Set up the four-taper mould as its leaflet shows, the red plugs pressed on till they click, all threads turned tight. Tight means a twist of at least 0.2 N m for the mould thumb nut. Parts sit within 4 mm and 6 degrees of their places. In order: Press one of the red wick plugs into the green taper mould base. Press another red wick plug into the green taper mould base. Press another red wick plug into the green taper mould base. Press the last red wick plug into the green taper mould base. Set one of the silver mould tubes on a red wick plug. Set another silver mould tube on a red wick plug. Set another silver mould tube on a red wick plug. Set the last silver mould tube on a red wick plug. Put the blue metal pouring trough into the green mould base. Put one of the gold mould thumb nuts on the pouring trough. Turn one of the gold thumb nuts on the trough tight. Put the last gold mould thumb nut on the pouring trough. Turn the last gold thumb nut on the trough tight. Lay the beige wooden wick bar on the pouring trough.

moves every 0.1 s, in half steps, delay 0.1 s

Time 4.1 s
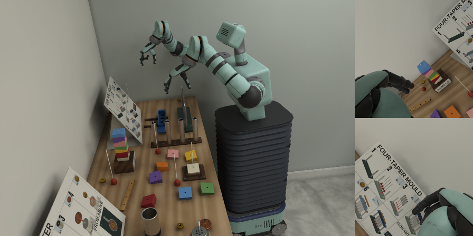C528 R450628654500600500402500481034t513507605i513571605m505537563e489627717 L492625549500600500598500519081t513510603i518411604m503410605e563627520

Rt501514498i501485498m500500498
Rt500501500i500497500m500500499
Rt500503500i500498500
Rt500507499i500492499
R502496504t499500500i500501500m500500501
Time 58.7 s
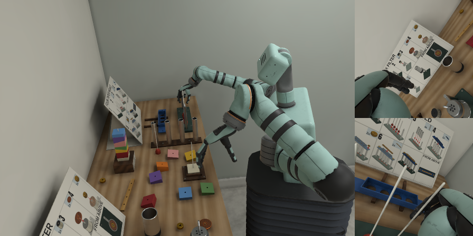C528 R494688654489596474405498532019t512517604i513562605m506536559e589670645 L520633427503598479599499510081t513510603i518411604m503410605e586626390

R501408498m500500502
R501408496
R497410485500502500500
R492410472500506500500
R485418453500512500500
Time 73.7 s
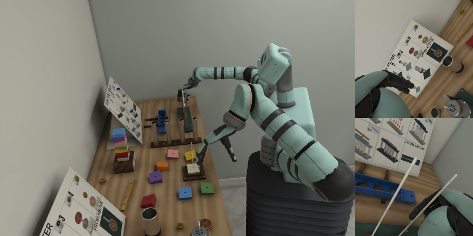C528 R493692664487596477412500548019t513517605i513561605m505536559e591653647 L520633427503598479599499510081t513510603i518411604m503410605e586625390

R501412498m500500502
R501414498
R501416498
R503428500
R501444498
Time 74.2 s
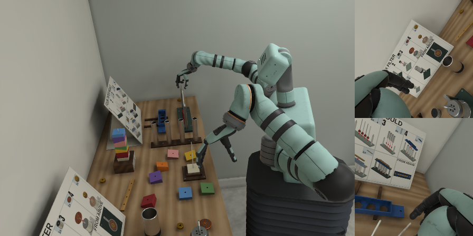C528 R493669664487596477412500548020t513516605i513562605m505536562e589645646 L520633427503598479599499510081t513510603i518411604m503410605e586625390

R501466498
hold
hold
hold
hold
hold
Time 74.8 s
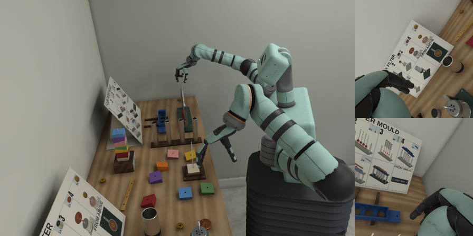C528 R493661664487596477412500548020t513516605i513562605m505536562e587642646 L520633427503598479599499510081t513510603i518411604m503410605e586625390

hold
R503498500
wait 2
R503498497
Rt500497500i500504500m500500504
Rt499489501i502513501m499505519
Rt500480500i504521500m499524537
Rt500477499i505521499m500544537
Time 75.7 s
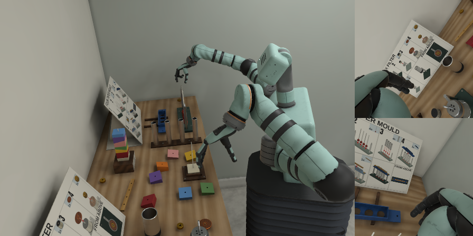C528 R493662664487596477412500548031t513510605i514571606m505537574e587642646 L520633427503598479599499510081t513510603i518411604m503410605e586625390

Rt500483498i505513499m501547523
Ri504507498m501530506
Rm501515500
hold
R501494498t500502501i500498500m500497500
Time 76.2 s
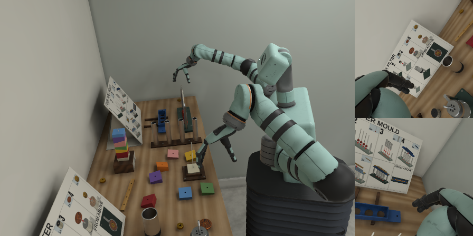C528 R493662664487596477412500548081t513490603i520586605m505588605e587642646 L520633427503598479599499510081t513510603i518411604m503410605e586625390

R502478489500498500500t500508501i500493500m500489500
R501462472501498498500t500513501i500491500m500488500
R500466439505496497500i500493499m500488500
R497480408508494497500t500509499i500492499m500488500
R496490394510494495500t500506499i500490500m500490500
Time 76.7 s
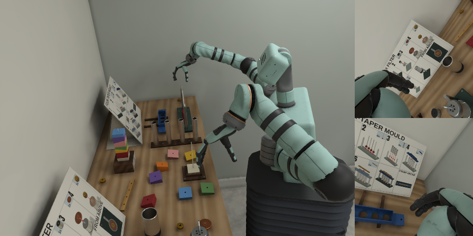C528 R493656655489597479411500546059t513503605i520575606m505574605e587640645 L520633427503598479599499510081t513510603i518411604m503410605e586625390

R496494388510492495500t500509500i500496500m500495500
R495496385510492495500t500505500i500495500m500497500
R495496383510492495500t500504500
R495496383510492495500t500499500i500500499
R497498384510492495500t500507499i500497499m500496499
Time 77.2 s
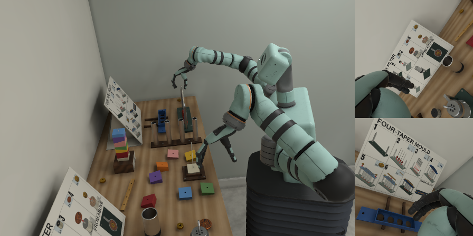C528 R491655624494599489408499540043t513511605i520567605m505566605e583637644 L520633427503598479599499510081t513510603i518411604m503410605e586625390

R495498385508492494500t500502500i500499500m500500499
R496502388508492494500t500506499i500497500m500498499
R496514394508492497500t500499500i500500501m500502500
R497530405508494497500m500501501
R499554433505496497500
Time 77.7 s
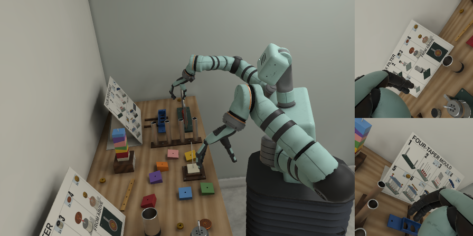C528 R490658594499600498406500534038t513515604i520565605m505565605e568634636 L520633426503598479599499510081t513510603i518411604m503410605e586625390

R502574464501496498500
R502572489
R503558500
R504532501
hold
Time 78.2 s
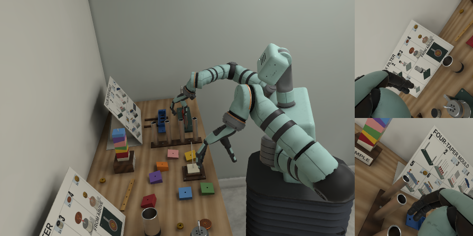C528 R490676587501600500405501532040t513513604i520565606m505565605e562641634 L520633427503598479599499510081t513510603i518411604m503410605e586625390

R503498500
hold
hold
hold
R502496504
hold
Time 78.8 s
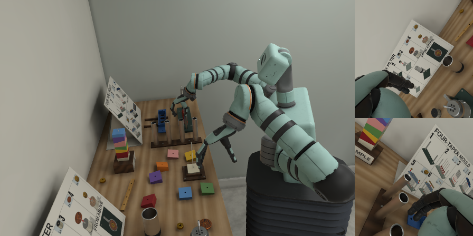C528 R490676587501600500405501532040t513513604i520565606m505565605e562642634 L520633426503598479599499510081t513510603i518411604m503410605e586625390

hold
hold
R504516498
R505536497502502501500
R504540498
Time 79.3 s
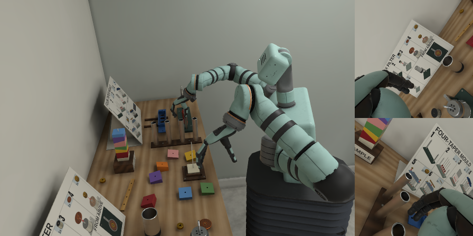C528 R490679587500600500405500532040t513513604i520565606m505565605e563643635 L520633426503598479599499510081t513510603i518411604m503410605e586625390

R504534498
R503520500
hold
hold
hold
Rt500505500i500494500m500495500
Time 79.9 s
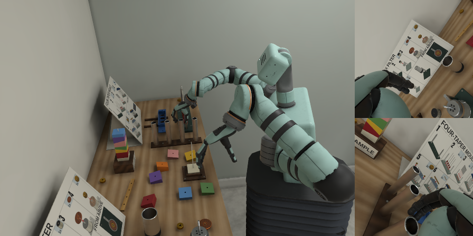C528 R490685586500600500405500532040t513513604i520565606m505565605e562647635 L520633426503598479599499510081t513510603i518411604m503410605e586625390

hold
Ri500494499m500495499
Rt500504500i500493500m500495500
Rt500504500i500494500m500495500
Rt500504500i500495500m500495500
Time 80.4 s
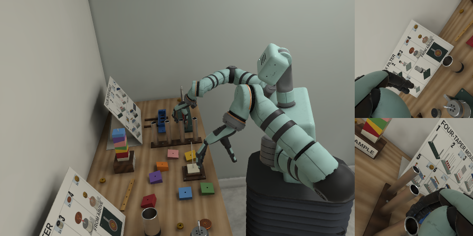C528 R490685586500600500405500532026t513519604i520557606m505558605e562647635 L520633426503598479599499510081t513510603i518411604m503410605e586625390

Rt500504500i500496500m500495500
Rt500499500i500499500m500495500
Rt500503499i500497499m500499499
Rt501512497i499493498m500496498
Rt502517496i499492498m500495498
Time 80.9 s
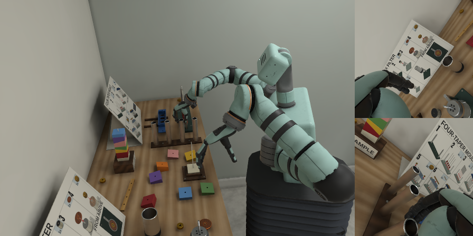C528 R490685586500600500405500532022t512519604i520554606m505554605e562647635 L520633426503598479599499510081t513510603i518411604m503410605e586625390

Ri499493498m500495498
Rt501515496i499492497m500493497
Ri498491497
Rt501515496
Rt501516496
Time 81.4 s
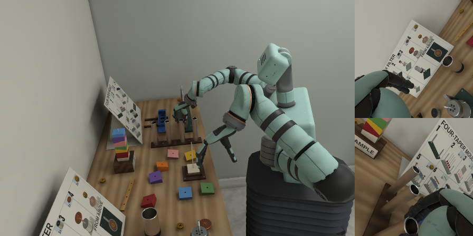C528 R490685586500600500405500532020t513521604i520553605m506554605e562647635 L520633426503598479599499510081t513510603i518411604m503410605e586625390

hold
R503486500t502517495i499491497
R503466500m499493497
R503446500t502518495i499490497m499492497
R503432500
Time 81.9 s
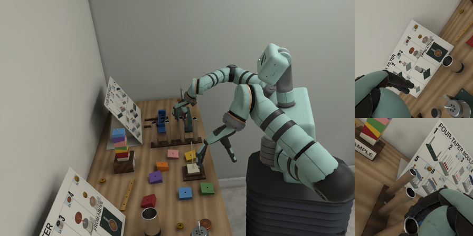C528 R490681586500600500405500532019t513522604i520553605m505554605e562645635 L520633426503598479599499510081t513510603i518411604m503410605e586625390

R502420501t502520494i498489497m500491497
R503414500
R503412500
R503410500i498489496m500491496
R503410503
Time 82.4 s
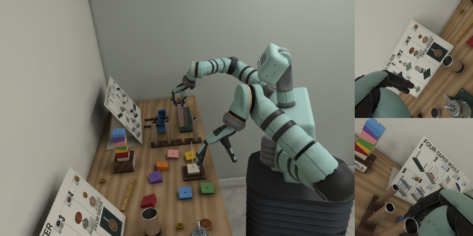C528 R490659586500600500405500532019t513522604i521553606m505554605e562633633 L520633426503598479599499510081t513510603i518411604m503410605e586625390

R503410503
R502410510
R503410521
R505416541
R505428565
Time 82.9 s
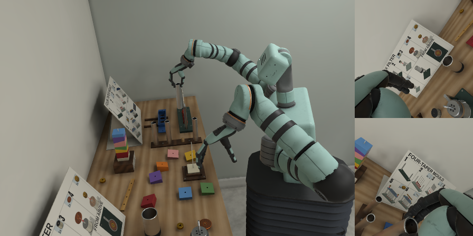C528 R490635590500600500405500532019t513522604i521552605m506554605e563621629 L520633426503598479599499510081t513510603i518411604m503410605e586625390

R507448587
R508470604
R507486614500500500500
R508494617
R506496616
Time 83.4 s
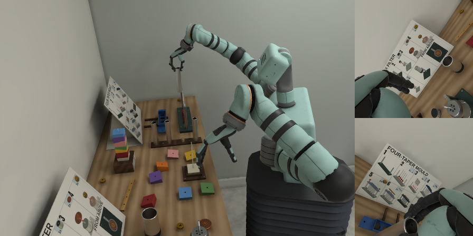C528 R491625616501600499405501532019t513522604i521552605m506554605e570621633 L520633427503598479599499510081t513510603i518411604m503410605e586626390

R506496616
R507498614
R506498613500500500500
R506502610
R505510607
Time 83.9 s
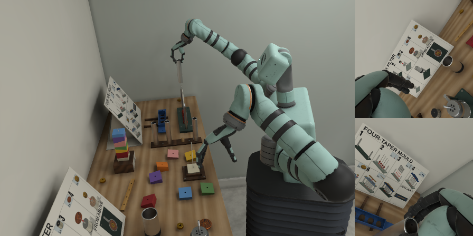C528 R492625648501600498405501532019t513522604i521552605m506554605e573625636 L520633427503598479599499510081t513510603i518411604m503410605e586626390

R505524583
R503540545
R503536518
hold
R503500497
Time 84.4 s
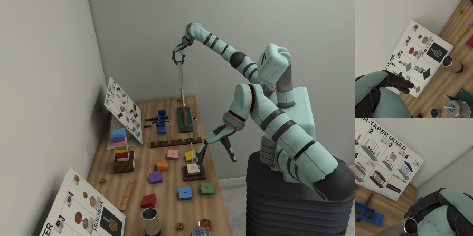C528 R492634664501600499405501532019t513521604i521552605m506554605e572628637 L520633427503598479599499510081t513510603i518411604m503410605e586626390

Rt503521493
hold
hold
hold
R503496497
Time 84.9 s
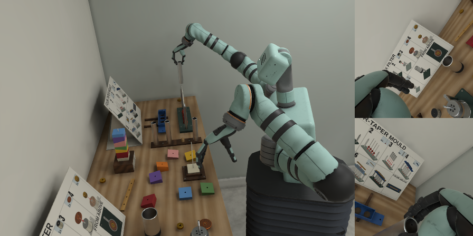C528 R492634664501600499405501532019t513522604i521553605m506554605e572629637 L520633427503598479599499510081t513510603i518411604m503410605e586625390

hold
R503496497
hold
hold
R504516498
R506538500
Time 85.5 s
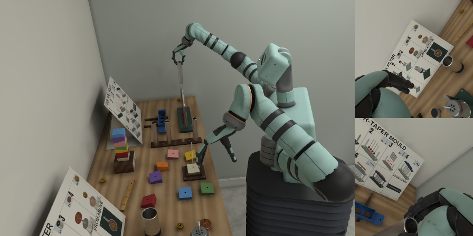C528 R492634663501600499405501532019t513522604i521553605m506554605e572629637 L520633427503598479599499510081t513510603i518411604m503410605e586625390

R504558501
R502568501499500502500
R503574500
R503574500
R503574500
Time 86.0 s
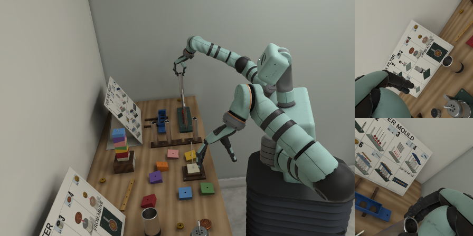C528 R492653664500600499405500532019t514522604i521553605m506554605e579637642 L520633427503598479599499510081t513510603i518411604m503410605e586626390

R503574497
R503574497
R503572500
R503558500
R503542500
